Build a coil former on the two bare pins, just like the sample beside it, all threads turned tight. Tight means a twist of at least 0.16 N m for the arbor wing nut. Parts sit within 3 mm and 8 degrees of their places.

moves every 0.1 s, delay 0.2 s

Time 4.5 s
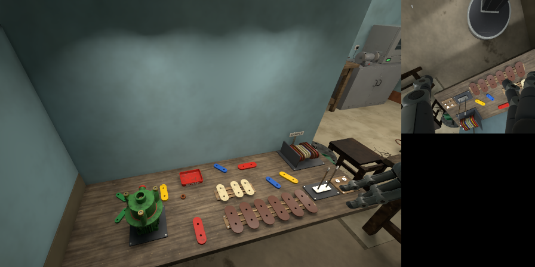C534 R637617327500600500404500529152t500407676i530624658m500590678r470624658e564530263 E516535

B564503550
B561503548
B557503544
B551502538
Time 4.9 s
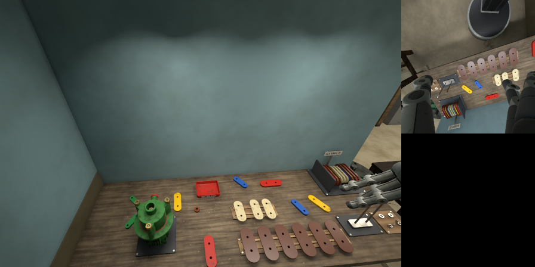C534 R637617327500600500404500529152t500407676i530624658m500590678r470624658e564530266 E516535

B544502532
B535502527
R500499498 B527501520
B518501512
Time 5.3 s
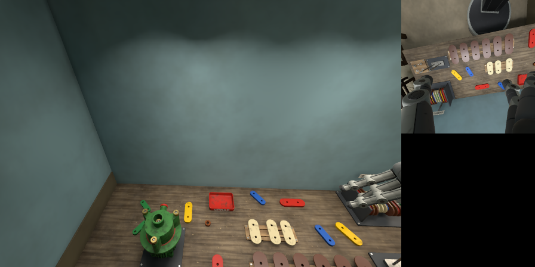C534 R637617326500600500404500529152t500407676i530624658m500590678r470624658e564530262 E516535

B509501506
hold
R500499498
hold
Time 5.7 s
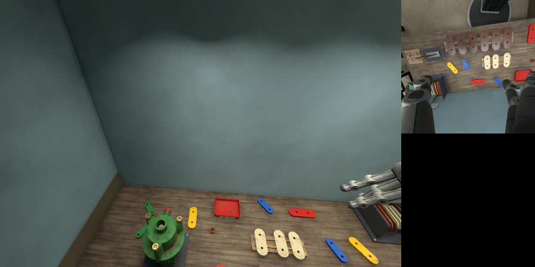C534 R637617326500600500404500529152t500407676i530624658m500590678r470624658e564530262 E516535

hold
hold
hold
hold
